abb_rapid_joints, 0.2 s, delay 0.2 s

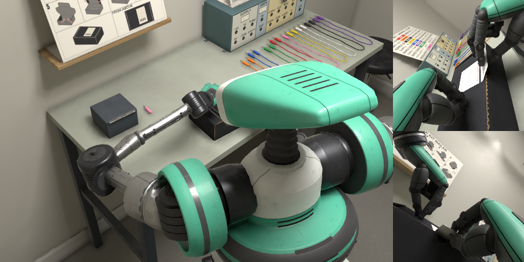R joints 46 78 -80 130 -67 -53 128, 495 -189 936, 85 23 -48, 46 12 88, 0, tips 15 40 124, 24 52 125, 7 52 125, -10 41 58, -22 41 52. L joints 79 29 -81 104 39 -42 26, 539 -98 935, 39 -19 -90, -47 81 -37, 0, tips 13 -46 122, 23 -50 125, 7 -53 126, -10 -42 58, -22 -41 53. Torso joints 231. Base. Camera -447 402 1862, 67 -29 -68, -40 -92 0
T_ROB_R: MoveAbsJ [46.4,77.6,-79.6,129.6,-67.1,-52.7,127.6], vmax, fine, tool0;
T_ROB_R: g_MoveTo 0.0;
T_ROB_R: Set_thumb [15.5,40.2,124.1];
T_ROB_R: Set_index [24.4,52.0,125.2];
T_ROB_R: Set_middle [6.5,52.4,125.1];
T_ROB_R: Set_ring [-10.3,41.4,57.8];
T_ROB_R: Set_little [-21.8,41.5,52.3];
T_ROB_L: MoveAbsJ [78.7,28.9,-80.8,104.0,38.9,-41.8,26.0], vmax, fine, tool0;
T_ROB_L: g_MoveTo 0.0;
T_ROB_L: Set_thumb [13.4,-45.6,122.5];
T_ROB_L: Set_index [23.2,-49.8,125.4];
T_ROB_L: Set_middle [6.8,-53.4,125.7];
T_ROB_L: Set_ring [-10.3,-41.5,57.9];
T_ROB_L: Set_little [-21.6,-40.9,52.5];
Set_torso [231.0];
Set_base [0.0,0.0,0.0];

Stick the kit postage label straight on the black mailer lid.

T_ROB_R: MoveAbsJ [46.8,77.9,-79.2,129.9,-66.2,-52.2,127.3], vmax, fine, tool0;
T_ROB_R: Set_thumb [16.3,45.4,122.6];
T_ROB_R: Set_index [23.4,49.9,124.2];
T_ROB_R: Set_middle [6.2,50.3,123.9];
T_ROB_R: Set_ring [-10.3,42.4,56.8];
T_ROB_R: Set_little [-21.4,41.5,52.1];
T_ROB_L: MoveAbsJ [78.4,28.7,-81.2,103.3,38.8,-41.7,25.8], vmax, fine, tool0;
T_ROB_L: Set_thumb [16.1,-48.3,121.7];
T_ROB_L: Set_index [22.3,-46.5,123.9];
T_ROB_L: Set_middle [5.9,-48.6,123.4];
T_ROB_L: Set_ring [-10.5,-41.8,57.7];
T_ROB_L: Set_little [-21.1,-40.9,52.4];
